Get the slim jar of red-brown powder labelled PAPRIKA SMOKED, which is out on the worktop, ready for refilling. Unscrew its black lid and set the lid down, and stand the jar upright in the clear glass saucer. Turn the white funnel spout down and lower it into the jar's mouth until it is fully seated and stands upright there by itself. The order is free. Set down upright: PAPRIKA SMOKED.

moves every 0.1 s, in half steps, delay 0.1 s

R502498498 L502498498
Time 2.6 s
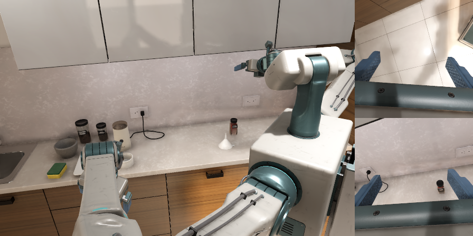C525 R579590555470539587595523522110e684577519 L445631387482592535593528476110e485571282

R502494498e500496500 L502494498
R502484498e500486500 L502484498e500484500
R502468498e500472500 L502468498e500470500
R502452498e500450496 L502452498e502452500
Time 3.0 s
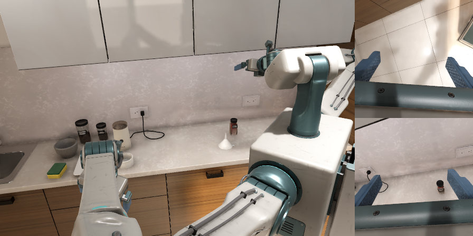C525 R579588555470539587595523522110e684575519 L445629387482592535593528476110e485569282

R502436498e503426484 L502436498e506436502
R502430498e504414480 L502430498e508428505
R502432498e501424486 L502434498e506432502
R502438498e500438496 L502440498e502440502
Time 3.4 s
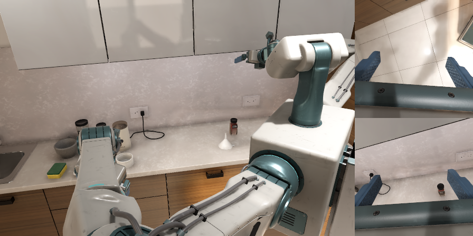C525 R579578555470539587595523522110e685563516 L445619387482592535593528476110e486558283

R502444498e500446502 L502444498e498444500
R502442500e500442498 L500442500e500442500
R502444498e500444500 L500442500e500444500
R502442498e500444500 L502442498e500444500
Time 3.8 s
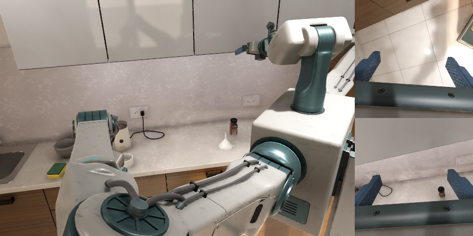C525 R579569555470539587595523522110e685554516 L445610387482592535593528476110e486549283

R502444496e500448504 L504444498e498448500
R502440496e500444500 L504442498e500444500
R502444498e500450506 L502444498e498446500
R502454498e496472522 L502452498e492458497
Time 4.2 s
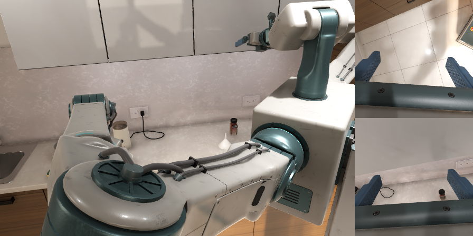C525 R579559555470539587595523522110e685545516 L445600387482592535593528476110e486540283

R502470500e496488522 L502468498e492474497
hold
hold
hold
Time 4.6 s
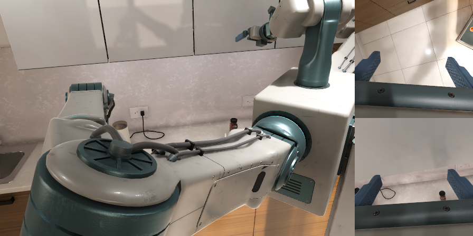C525 R578556555470539587595523522110e684543519 L445597387482592535593528476110e485537282

R504496496
hold
hold
hold
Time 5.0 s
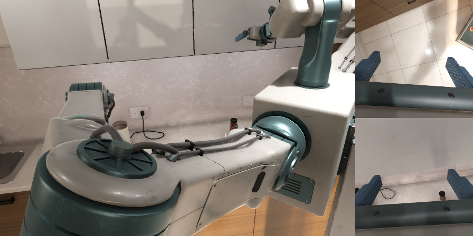C525 R579556555470539587595523522110e684544519 L445597387482592535593528476110e485537282

L500500500
L496504502502500498500
L494512504506502496500
L489520507510502495500
L485528509515504493500
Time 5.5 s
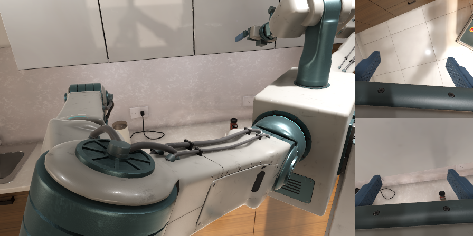C525 R579556555470539587595523522110e684544519 L445598387483591537593527476110e483541282

L481538512517504491500
L479546516519504489500
L478554520521502490500
L480562524521502488500
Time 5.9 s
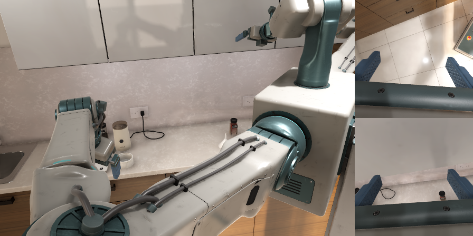C525 R579556555470539587595523522110e684544519 L441605390488588546594525476110e478559279

L484568529523502488500e474648502
L484572529523502486500e481648507
L489574531523500486500
L492576529521500486500
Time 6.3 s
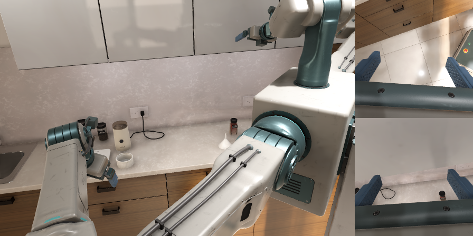C525 R579556555470539587595523522110e684544519 L438616394496582557595520478110e474583280

L496574530519498486500
L500570530519498488500
L504564528517498487500
L506554527515500489500
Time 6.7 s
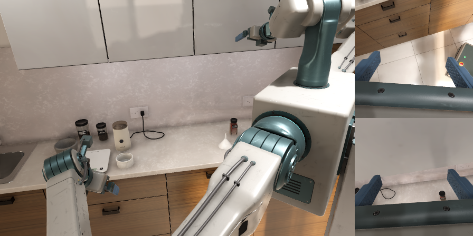C525 R578556555470539587595523522110e684544519 L437628399501575566597515481110e475605284

L506544521511500491500
L507532515
L505518508504498496500
hold
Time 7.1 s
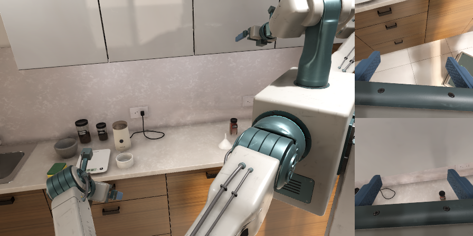C525 R579556555470539587595523522110e684544519 L437636403505571570598511482110e477616287

hold
hold
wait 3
L502496498
L504494498
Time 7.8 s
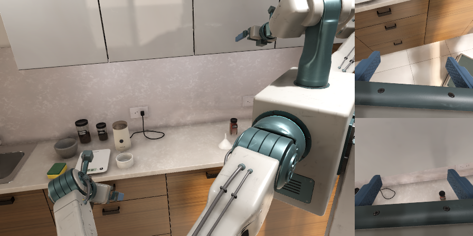C525 R579556555470539587595523522110e684544519 L437636403505571571598511483110e477616287

hold
hold
hold
L502498498
hold
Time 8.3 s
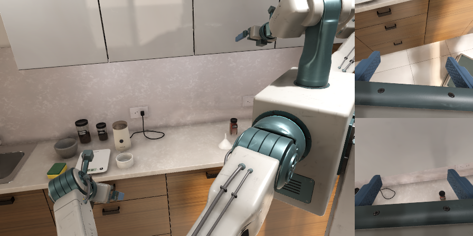C525 R579556555470539587595523522110e684544519 L438636403505571571598511483110e477616287

R502500500
R498508502494500504500
R490524505485502509500
R481544512475502516500
R471566516466504523500
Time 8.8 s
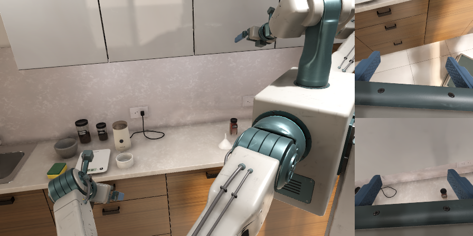C525 R577559556469543585594528520110e683545521 L438636403505571571598511483110e477616287

R462588519453506530500
R456610521443510533500
R451628516435514535500
R447642508429520536500
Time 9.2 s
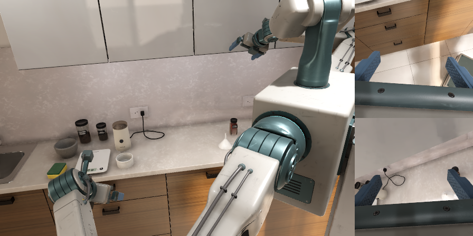C525 R570576559464560571588548505110e677562532 L438636403505571571598511483110e477616287

R448652496423524536500e458618543
R449658484419528534500
R452660474417530531500
R456658470418532527500
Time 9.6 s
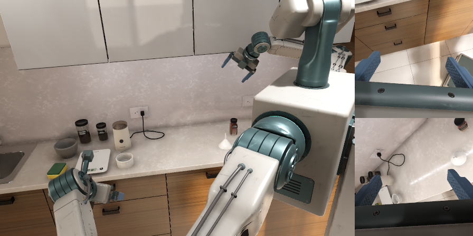C525 R560604557458580542573558464110e670584539 L438636403505571571598511483110e477615286

R461650463422532522500
R467638457426532516500
R474620452435528513500
R479600456445526510500
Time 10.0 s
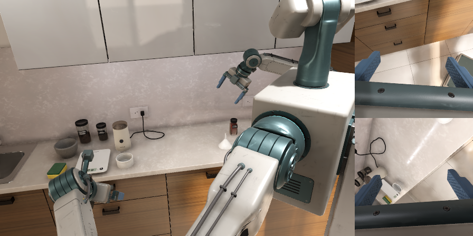C525 R554627551455588515559542431110e665606538 L438636404505571571598511483110e477615286

R485578461455520506500
R490554471468516503500
R495532482
R499514492492504501500
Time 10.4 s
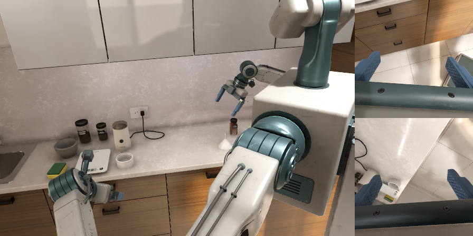C525 R552636547454588504552531420110e663616535 L438636403505571571598511483110e477615286

hold
R502498498
R504496498500500500500
hold
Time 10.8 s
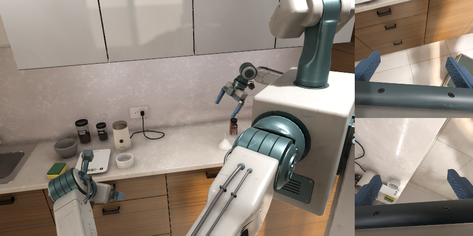C525 R552636547453588503551530420110e663616535 L438636403505571571598511483110e477615286

R504498498500502500500
R504502506498510502500
R507506515496524504500
R514514531492548505500
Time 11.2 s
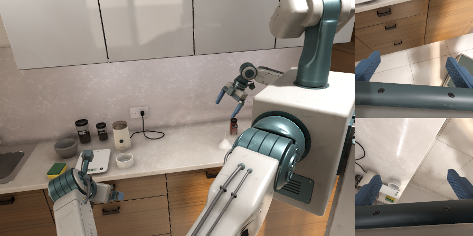C525 R552637548453588505545529416110e664615535 L438636403505571571598511483110e477615286

R520520546489570507500
R527528562485594511500
R532534575483610515465
R535540583479622516500
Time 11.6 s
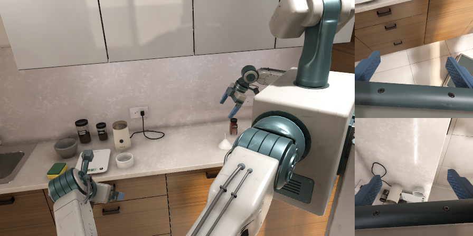C525 R556641557454587520504524403110e670606535 L438636403505571571598511483110e477615286

R537542585476626520500
R539544585474628522500
R543544586474630522500
R543544584474630524500
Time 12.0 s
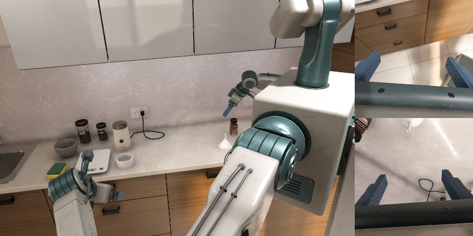C525 R561649571465586537437508422075e668615532 L438636403505571571598511483110e477615287

R544544582474630526500
R542546580472628528500
R542546580471628530500
R540546577471626532500
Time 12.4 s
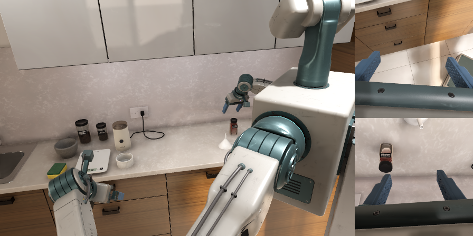C525 R568656584481589542402487483075e661629530 L438636403505571571598511483110e477615286

R540548577473626534500
R538548575473624536500
R538546575473624538500
R534542571475614536500
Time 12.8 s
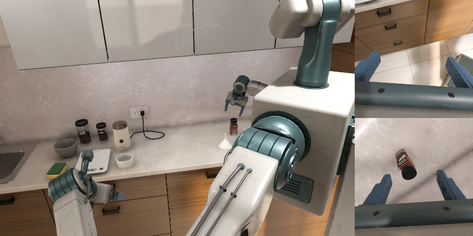C525 R575665599493593536425471560075e653635530 L438636403505571571598511483110e477615286

R529538563479602534500
R522530548486580527500
R517520536490560521500
R511510519495536512500
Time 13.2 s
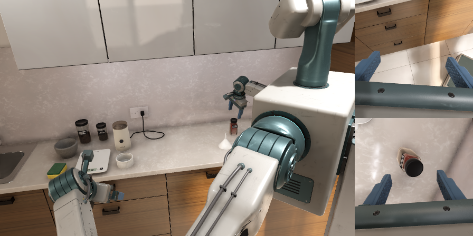C525 R578670606493595531460469586075e649636531 L438636404505571571598511483110e477615286

R507502509
hold
hold
hold
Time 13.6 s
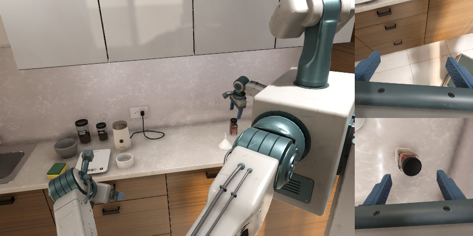C525 R578671608494595530468469590075e648636531 L438636403505571571598511483110e477615286

hold
hold
R502496496
hold
hold
R502496498
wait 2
R502502502492500499500
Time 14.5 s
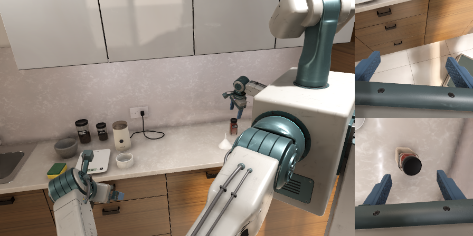C525 R579671607494595530468469590075e648636531 L438636403505571571598511483110e477615286

R502506504484500497500
R499516508468500493500
R495524512459500491485
R493544511457500490500
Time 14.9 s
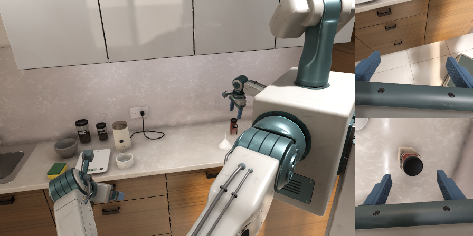C525 R579673609496598517467483593075e640637533 L438636403505571571598511483110e477615286

R493560509462500493500
R496562504476500494500
R500550500
R502528496
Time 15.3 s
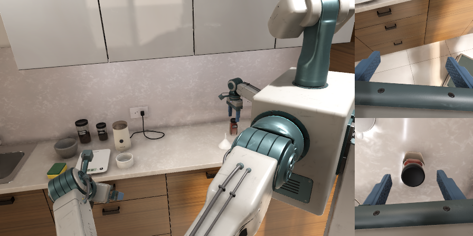C525 R577683610500600500467500594074e627640535 L437636404505571571598511483110e477615286

R504512496500500500460
R502502496500500500460
R500500500500500500460
R500500500
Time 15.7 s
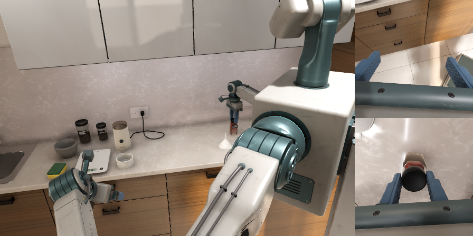C525 R578684610500600500467500594040e626640535 L438636403505571571598511483110e477615286

hold
hold
R498484496502500502500 L488502503504498502462
R491468493502502504500 L471508508508496503500
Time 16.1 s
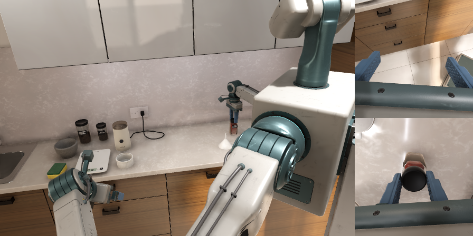C525 R577684610500600500467500594040e626640535 L437636403505570571598511483110e477616286

R471446482505504506500 L444520518516492503500
R447434466507508509500 L422532526522490502500
R412442443513512513500 L403552538528486500500
R384462424517514515500 L393570552530486500500
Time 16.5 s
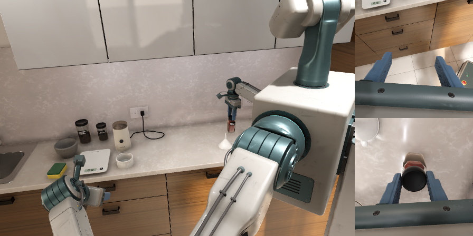C525 R570676606496600504471495595040e627641534 L426641408500563578598513489072e478629294

R364480415519516518500 L400588570530486498500
R357490410518518520500 L413598585528488496500
R357492410517518517500 L436602599527490494500
R359494408515518517500 L457602611523492494500
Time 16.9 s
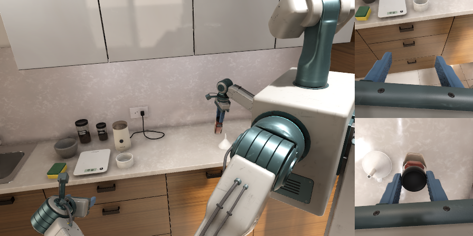C525 R548674592488598515481483597040e618650527 L411656420496549587599512498072e481651317

R361492406511518513500 L480600619521496494500
R361494404505518508500 L498594626517500493500
R361494404500518504500 L515588632515502493500
R361496404496518502500 L527580637513504493500
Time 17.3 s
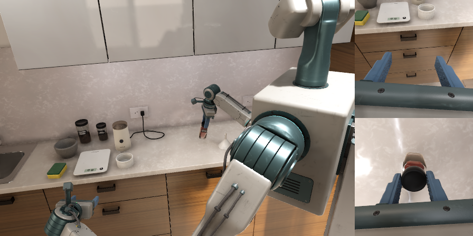C525 R525674577484597521492478597040e598659515 L409672440497540592600509499072e486663341

R361496402492518499500 L541572640513508491500
R364498401490518497500 L551562641511510491500
R364500399487518493500 L563554640509512493500
R366500399485518491500 L569544640508512495500
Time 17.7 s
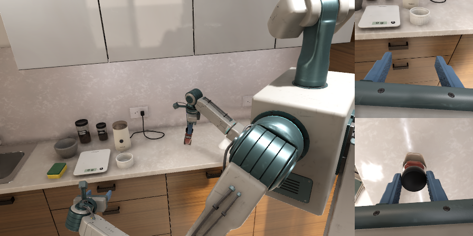C525 R503674562488598517502483598040e573660501 L415683463504534594600504495072e490668363

R366500399481518490500 L577538639508514495500
R368498401481518490500 L583530637508514495500
R377498406479516490500 L591524636506516495500
R392498417481514490500 L598518632506516495500
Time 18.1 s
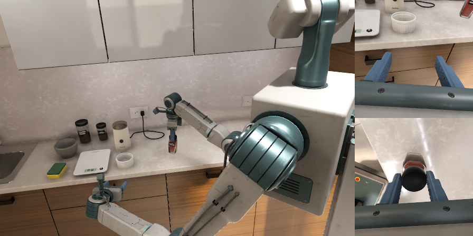C525 R481675546495600507511493599040e552651492 L428689485512529595599501487072e496668381

R417498435485510493500 L604510629506518496500
R442498453488508495500 L608504627506518496500
R468496471 L612498623506518498500
L613494618506518498500
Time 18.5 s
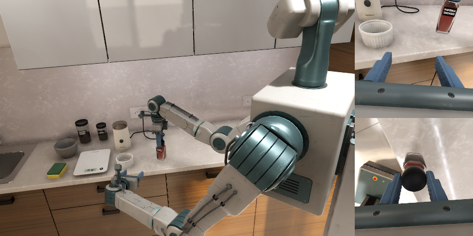C525 R469675537500600500516500599040e543643489 L444691507522525594597500477072e502665397

L608490603506518498500
R502496498500500500500 L597488588506516498500
L577488566504514498500
L556490547
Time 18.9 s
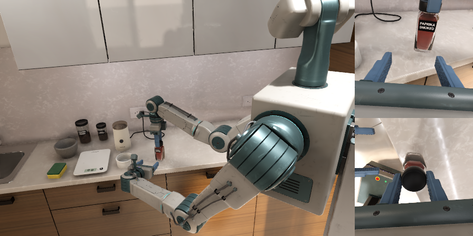C525 R468675537500600500516501599040e542643489 L462690523531522592595499468072e507662408

L532492525502506500500
hold
hold
hold
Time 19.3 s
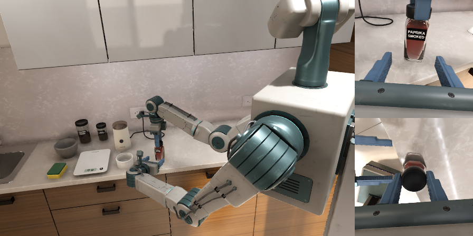C525 R468675537500600500516500599040e542643489 L464690526533521592594500466072e508660411

hold
L507498509500500500488
L512502523
L518508546
L525512562
L525514568
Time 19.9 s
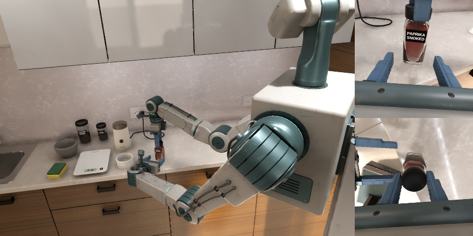C525 R468675537500600500516500599040e542643489 L466691532533521592594500466060e507657415

L525512562
L520508546
L514504529
L509500513
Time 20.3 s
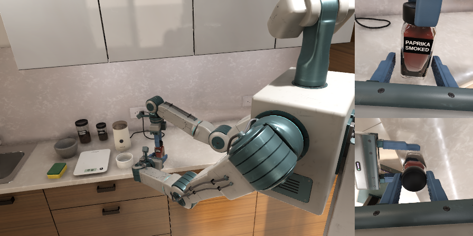C525 R468675537500600500516500599040e542643489 L469693541533521592594500466060e503649423

hold
hold
L502494496500500500460
L502496496500500500460
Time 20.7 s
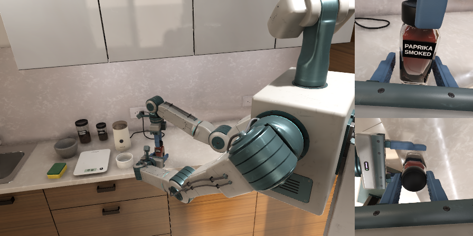C525 R468675537500600500516500599040e542643489 L470694542533521592594500466060e502648424

L502496496500500500460
hold
L502494496500500500460
L502494496500500500490
L502494496500500500490
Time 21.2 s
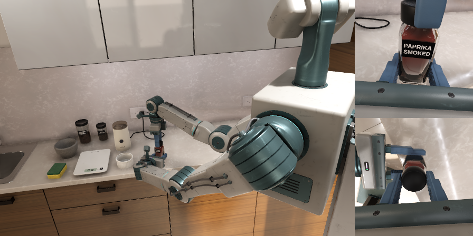C525 R468675537500600500516500599040e542643489 L470694542534521592594500466042e502647424

L502494496500500500490
hold
hold
L500496496500498500500
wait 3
R504496498500490498500 L502494496
R504494498500474498500
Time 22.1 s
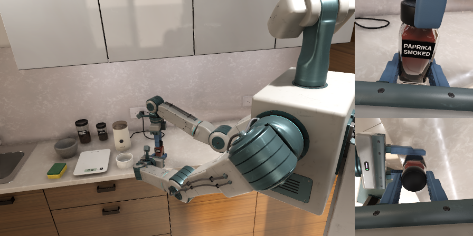C525 R468675537499600500515500599040e542643489 L470694542533521592594500466042e502647424

R504494498500448498500
R504494498500424498500
R504496496500396498500
R502496496500376498500
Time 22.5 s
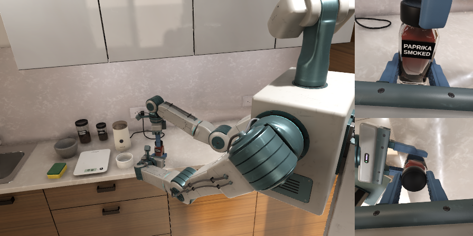C525 R468675537500600500474500596040e542643489 L470694542532521592595500467041e503648423

R502496498500362500500
R502494498500358500500
R502494500500358500500
R502494498500358500500
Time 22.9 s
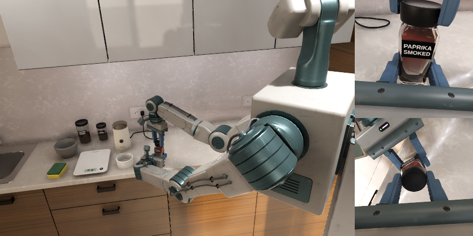C525 R468675537500600500418500558040e542643489 L470694542533522592594499466041e502647424

R502494498500358500500
R502494498500358500500
R502496498502358500500
R500496498502356500500
